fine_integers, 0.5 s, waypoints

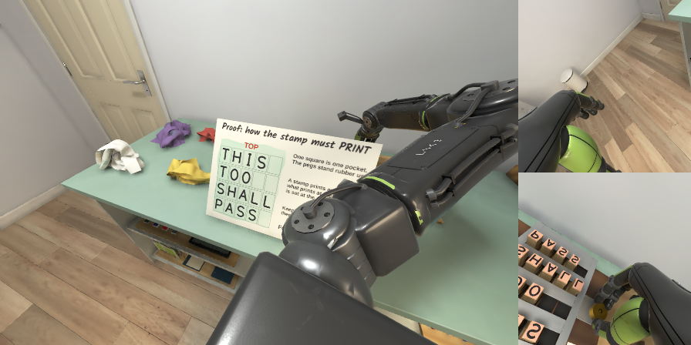R 13 -815 57, -1 1 -100, -2 -100 -1, 16, tips 14 30 124, 24 61 126, 6 61 125, -10 40 62, -21 39 56. L 523 267 226, 0 0 -100, -100 0 0, 96, tips 15 12 123, 21 -106 124, 4 -106 125, -13 -107 122, -28 -104 102. Base. Head -60 40. Camera 61 -76 466, 38 -66 -65, -87 -50 0
1321,-81513,5717,-31337,247,138,1572,1371,3022,12416,2436,6130,12591,645,6060,12503,-975,4024,6240,-2054,3899,5637,52334,26714,22566,-22206,22217,7,9600,1509,1201,12308,2108,-10566,12424,399,-10620,12530,-1252,-10691,12154,-2813,-10437,10222,0,0,0,-10521,7014

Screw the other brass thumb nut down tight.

1407,-81553,5888,-28617,12732,-28,107,1705,4711,11916,2208,5017,12239,601,5384,12207,-962,4107,5672,-2089,4008,5222,52368,26721,22540,-22209,22226,3,9600,1509,1201,12308,2108,-10566,12424,399,-10619,12530,-1252,-10691,12154,-2812,-10436,10222,-15,-5,-2,-10497,7004
